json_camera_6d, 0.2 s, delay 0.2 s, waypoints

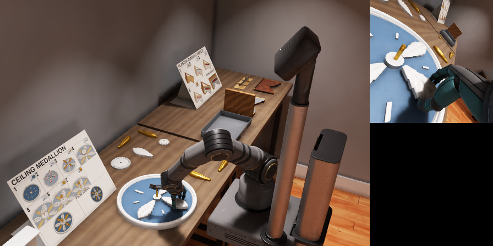R -30 329 1701, -3 87 48, 42 -43 80, 48, tips 13 9 104, 18 69 105, 3 69 105. Base. Camera 1146, 4 -88 -48
{"arm": {"position": [-0.030, 0.329, 1.701], "rotation": [-0.906, -0.230, 0.355, 0.421, -0.427, 0.800], "gripper": 0.048, "thumb": [0.013, 0.009, 0.104], "index": [0.018, 0.069, 0.105], "middle": [0.003, 0.069, 0.105]}, "base": [0.000, 0.000, 0.000]}

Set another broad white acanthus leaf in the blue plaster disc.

{"arm": {"position": [-0.031, 0.338, 1.707], "rotation": [-0.903, -0.235, 0.360, 0.429, -0.425, 0.797], "gripper": 0.034, "thumb": [0.013, 0.028, 0.103], "index": [0.017, 0.057, 0.105], "middle": [0.003, 0.063, 0.104]}, "base": [0.000, 0.000, 0.000]}
